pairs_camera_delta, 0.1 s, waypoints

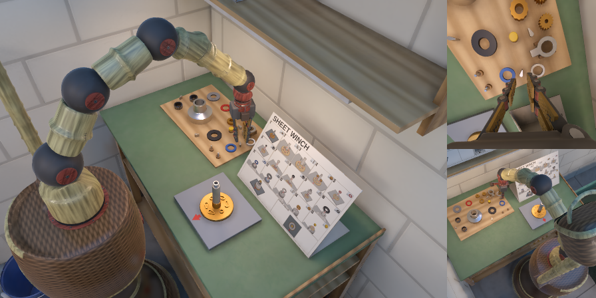R 73 -51 1475, 1 69 73, 97 -17 15, 26. Base. Camera 1104, 0 -69 -72

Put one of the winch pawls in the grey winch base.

position x=+0 y=+17 z=+18 rotation rx=-0.4 ry=-0.1 rz=-0.2 | base forward=+0 left=+0 turn_left=+0.0
